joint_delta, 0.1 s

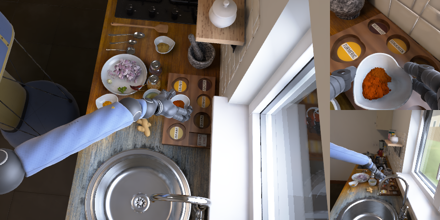R joints 110 38 -128 94 -24 0 -167, 995 -147 977, 53 41 -74, 70 -71 10, 84, tips 0 -58 176, 15 41 177, -15 56 178. Torso joints 673. Base. Camera 944 -640 2214, -1 35 -94, 100 9 2

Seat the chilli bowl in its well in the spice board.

R496499500497504503495485t500510500i500500500m500485499 B500500500
